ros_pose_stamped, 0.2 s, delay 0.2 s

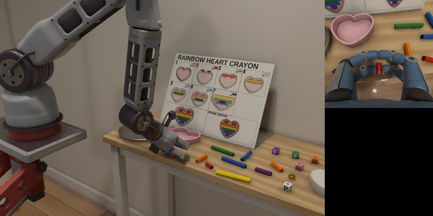R 596 -320 15, 72 -8 -69, -11 -99 0, 0, tips 18 -7 131, 18 6 132, -18 14 130, -18 -14 131. Base. Camera -235 -923 535, 73 59 -33, 62 -78 -3
pose: {position: {x: 0.5960, y: -0.3199, z: 0.0148}, orientation: {x: 0.918, y: -0.051, z: 0.392, w: 0.021}}
gripper: {position: 0.0000}
thumb: {thumb_x: 0.0184, thumb_y: -0.0071, thumb_z: 0.1312}
index: {index_x: 0.0184, index_y: 0.0061, index_z: 0.1315}
middle: {middle_x: -0.0184, middle_y: 0.0144, middle_z: 0.1305}
ring: {ring_x: -0.0184, ring_y: -0.0139, ring_z: 0.1305}
base: {forward: 0.0000, left: 0.0000, turn_left: 0.000}

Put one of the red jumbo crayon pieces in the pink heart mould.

pose: {position: {x: 0.5960, y: -0.3199, z: 0.0242}, orientation: {x: 0.918, y: -0.051, z: 0.392, w: 0.021}}
thumb: {thumb_x: 0.0184, thumb_y: -0.0057, thumb_z: 0.1294}
index: {index_x: 0.0184, index_y: 0.0002, index_z: 0.1287}
middle: {middle_x: -0.0184, middle_y: 0.0102, middle_z: 0.1294}
ring: {ring_x: -0.0184, ring_y: -0.0097, ring_z: 0.1295}
base: {forward: 0.0000, left: -0.0002, turn_left: 0.000}
